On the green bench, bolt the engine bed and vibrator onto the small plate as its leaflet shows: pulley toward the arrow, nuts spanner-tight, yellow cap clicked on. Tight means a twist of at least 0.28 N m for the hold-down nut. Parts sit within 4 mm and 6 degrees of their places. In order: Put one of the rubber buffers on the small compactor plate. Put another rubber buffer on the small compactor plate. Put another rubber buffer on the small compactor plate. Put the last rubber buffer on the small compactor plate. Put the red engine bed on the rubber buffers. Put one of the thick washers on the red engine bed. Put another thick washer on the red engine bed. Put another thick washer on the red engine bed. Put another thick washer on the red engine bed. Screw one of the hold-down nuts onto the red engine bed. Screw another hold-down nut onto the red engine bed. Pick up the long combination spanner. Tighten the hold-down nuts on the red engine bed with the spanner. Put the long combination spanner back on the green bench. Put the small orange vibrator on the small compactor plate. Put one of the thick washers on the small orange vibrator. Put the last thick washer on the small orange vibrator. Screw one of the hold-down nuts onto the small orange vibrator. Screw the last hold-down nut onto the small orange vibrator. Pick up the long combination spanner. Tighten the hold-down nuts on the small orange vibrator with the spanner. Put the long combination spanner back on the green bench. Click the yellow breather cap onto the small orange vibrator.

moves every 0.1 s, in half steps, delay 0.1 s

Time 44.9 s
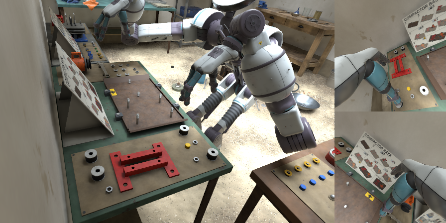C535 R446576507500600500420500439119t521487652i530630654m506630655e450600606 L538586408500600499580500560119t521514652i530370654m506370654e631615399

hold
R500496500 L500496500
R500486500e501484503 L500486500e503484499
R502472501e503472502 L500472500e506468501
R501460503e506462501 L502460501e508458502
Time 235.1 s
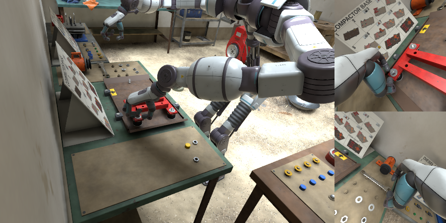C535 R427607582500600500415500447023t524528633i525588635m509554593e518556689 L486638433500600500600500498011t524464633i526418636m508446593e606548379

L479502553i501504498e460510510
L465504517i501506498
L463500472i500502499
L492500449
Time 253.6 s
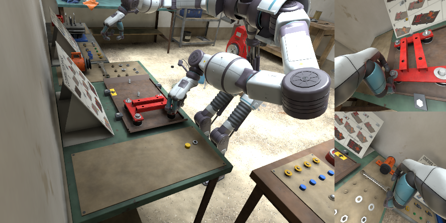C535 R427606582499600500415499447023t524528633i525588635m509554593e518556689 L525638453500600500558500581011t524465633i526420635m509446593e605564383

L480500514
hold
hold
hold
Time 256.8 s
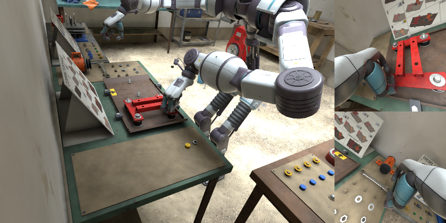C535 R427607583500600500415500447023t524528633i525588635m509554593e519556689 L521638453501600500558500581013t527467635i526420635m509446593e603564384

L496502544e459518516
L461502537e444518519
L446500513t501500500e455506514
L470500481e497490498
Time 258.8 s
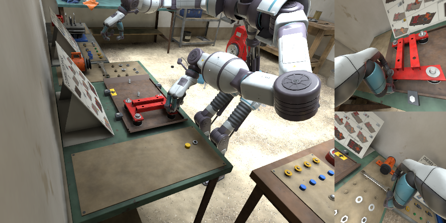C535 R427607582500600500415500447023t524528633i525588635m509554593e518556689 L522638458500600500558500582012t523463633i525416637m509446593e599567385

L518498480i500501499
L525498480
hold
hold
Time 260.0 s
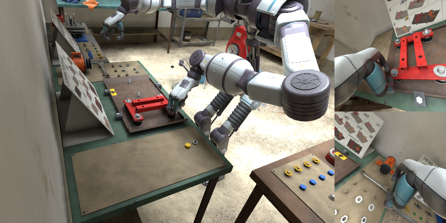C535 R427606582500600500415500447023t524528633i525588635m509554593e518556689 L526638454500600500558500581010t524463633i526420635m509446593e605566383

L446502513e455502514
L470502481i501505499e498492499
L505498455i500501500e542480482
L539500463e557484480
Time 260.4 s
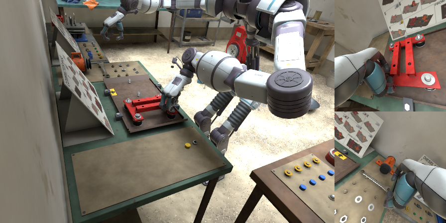C535 R426607583500600500415500447023t524528633i525588635m509554593e518556689 L518638457501600500558500581010t524464633i526420635m509446593e597566386

L555502488e546496487
L532502516t494496498e506508501
L496502544e459520516
L462500536t499500500e444516519
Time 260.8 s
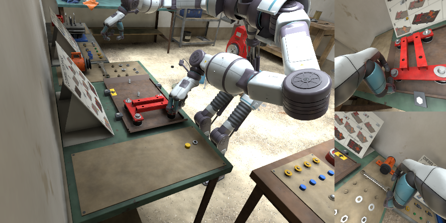C535 R428606582499600500415500447023t524528633i525588635m509554593e518556689 L526638454500600500558500581010t524464633i526420635m509446593e605565383

L446502513t501500501e455506514
L470502481i501505499e497492498
L504498456i500501499e542482482
L539500463i500501500e556484481
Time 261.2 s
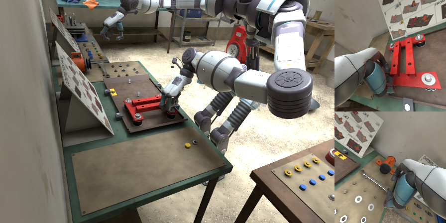C535 R427607583500600500415500447023t524528633i525588635m509554593e518556689 L518639457501600500558500581010t524464633i526420635m509446593e597566385

L553500484t496498499i500499500
L526502503
L484502521
L476502519
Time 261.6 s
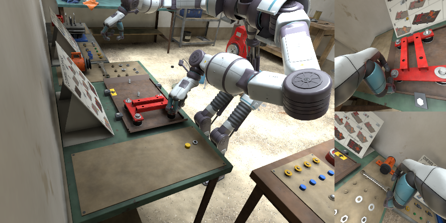C535 R427606582499600500415500447023t524528633i525588635m509554593e518556689 L525638453500600500558500581011t524464634i526420635m509446593e606565383

L488500509
hold
hold
hold
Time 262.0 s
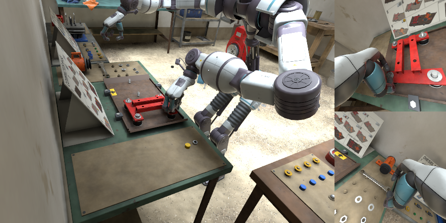C535 R427607583500600500415500447023t524528633i525588635m509554593e518556689 L522638455501600500558500581011t524464633i526419635m509446593e601566384

hold
L516500488
L530500480e537486487
L518500505e504498497
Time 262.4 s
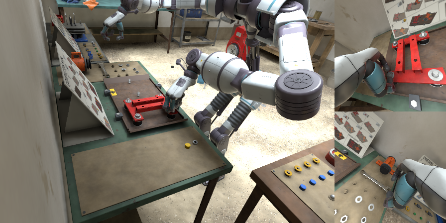C535 R427607583500600500415500447023t524528633i525588635m509554593e518556689 L523638455501600500558500581011t524464633i526419635m509446593e603566384

L492500539e456516517
L462502536e444516519
L446502513i501505499e458504513
L468502480i501506499e498492499
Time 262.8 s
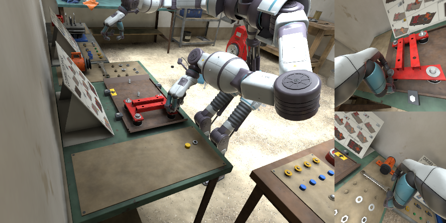C535 R427606582499600500415500447023t524528633i525588635m509554593e518556689 L523638457500600500558500582013t524464633i525415636m509446593e599567385

L504498456i500502500e541482484
L541500464e556486481
L554500485i500499500e546494487
L532502516e507508499
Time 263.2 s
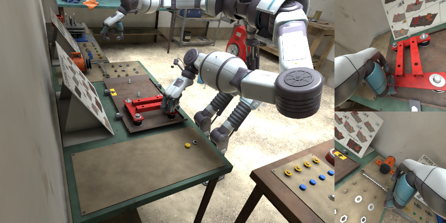C535 R427607583500600500415500447023t524528633i525588635m509554593e519556689 L521638453501600500558500581014t528467635i526421635m509446593e603564384

L494502543e459520516
L461502537e444516519
L446500513e455504514
L470500481i501505499e497492498
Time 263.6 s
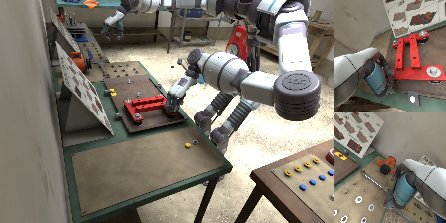C535 R427607582500600500415500447023t524528633i525588635m509554593e518556689 L522638457500600500558500582012t524464633i525416636m509446593e600567385

L507498456i500501500e542482482
L539500463e558484482
L554500487e548494488
L531502518t495495498e506508501
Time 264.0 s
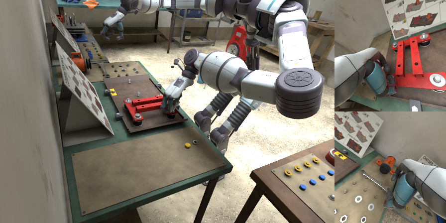C535 R427607583500600500415500447023t524528633i525588635m509554593e519556689 L521638453501600500558500581014t528468635i526420635m509446593e603565384

L496502544t499499500e457520515
L460500535e444514519
L446500513e456504512
L470500481t501500500i501505498e497492498
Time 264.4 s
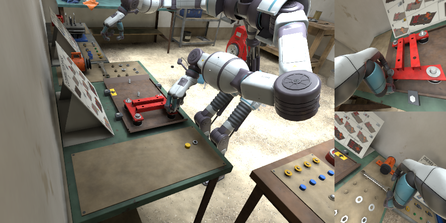C535 R427607582500600500415500447023t524528633i525588635m509554593e518556688 L523638457500600500558500582012t523463633i525416637m509446593e600567385

L507500456i500501499e541482484
L539498463e558484482
L554500487e546494487
L531504518t495495497e506510501
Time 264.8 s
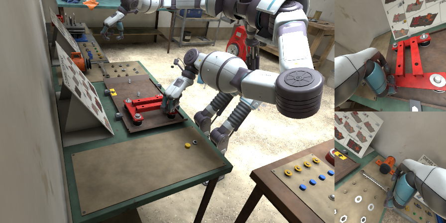C535 R427606583500600500415500447023t524528633i525588635m509554593e519556689 L521638453500600500558500581014t528468635i526420635m509446593e603564384

L494502543t499499499e459520516
L462500536e444514519
L450500515e455506514
L478500494i501505499e493496501
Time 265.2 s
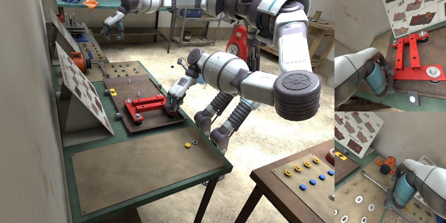C535 R427607582500600500415500447023t524528633i525588635m509554593e518556688 L522638457500600500558500582012t524463633i525416636m509446593e600567385

L516498479i500501500e529490489
L527500481e531492490
hold
hold
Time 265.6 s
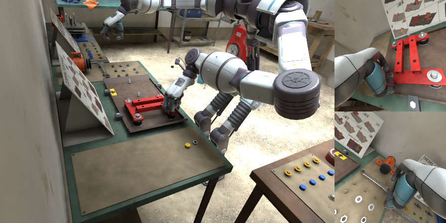C535 R427607582500600500415500447023t524528633i525588635m509554593e518556689 L522638455501600500558500581010t524464633i526420635m509446593e601566384

hold
hold
hold
Lt500504500i500496500
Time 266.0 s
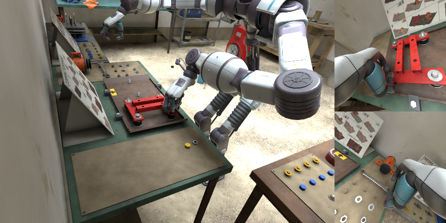C535 R427607583500600500415500447023t524528633i525588635m509554593e518556689 L522639455501600500558500581010t524464633i526420635m509446593e601566384

hold
hold
hold
L500492500
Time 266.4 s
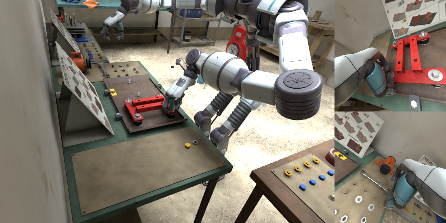C535 R427607582500600500415500447023t524528633i525588635m509554593e518556689 L522638455500600500558500581016t524467633i526416635m509446593e601566384

L500478500
L501468498
L504466497
L507468495
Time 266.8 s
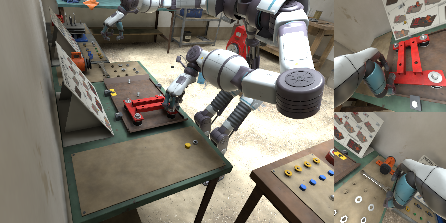C535 R427607582500600500415500447023t524528633i525588635m509554593e518556689 L522634455500600500558500581016t524467633i526416635m509446593e602564384

L512472491
L516482488e518482492
L518492489e518486492
L514498492500500500500e516492495
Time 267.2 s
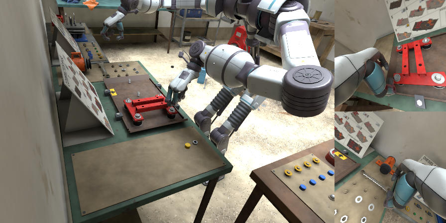C535 R427607582500600500415500447023t524528633i525588635m509554593e518556689 L524629453500600500558500581016t524467633i526416635m509446593e605561382

hold
hold
L500502500
hold
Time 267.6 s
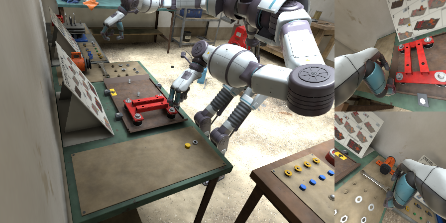C535 R427607582500600500415500447023t524528633i525588635m509554593e518556689 L526628452500600500558500581016t524467633i526416635m509446593e607560382

L501490498
L505472496
L507462488500506500500
L507460476500518500500
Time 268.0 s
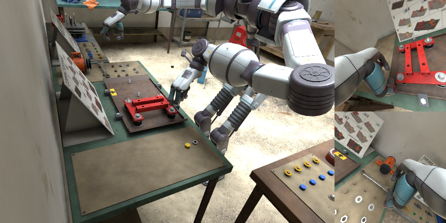C535 R427607582500600500415500447023t524528633i525588635m509554593e518556689 L527626452500600500558500581016t524467633i526416635m509446593e608559381

L507464463500528500500
L509468452500534500500
L512472447502534501500
L519476446502534501500e616454494
